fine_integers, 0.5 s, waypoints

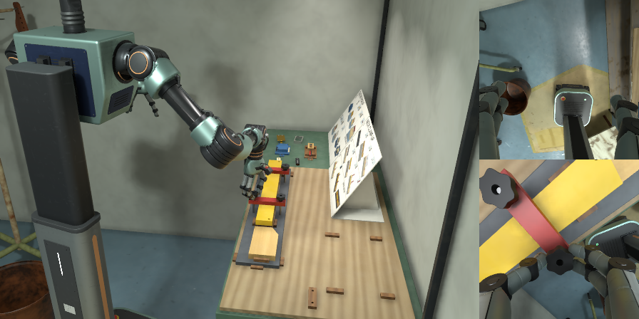R 347 -463 114, 0 0 -100, -94 35 0, 26, tips 0 -23 145, 12 20 146, -12 21 146. L 593 182 268, 0 0 -100, 0 -100 0, 126, tips 0 75 145, 12 -74 147, -12 -74 147. Base. Camera -1015 -997 936, 83 36 -42, 40 -92 0
34685,-46311,11439,17906,-25807,-55,2613,0,-2280,14489,1151,1984,14619,-1151,2102,14619,59336,18164,26804,-31406,29,-1,12610,0,7512,14545,1152,-7407,14654,-1151,-7407,14654,0,0,0

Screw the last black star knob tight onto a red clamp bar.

34501,-46390,11439,1582,-31386,-35,1140,0,-871,14080,1152,888,14317,-1151,987,14311,59399,18129,26786,-31420,29,-18,12610,0,7516,14543,1151,-7410,14652,-1152,-7410,14652,4,-30,3
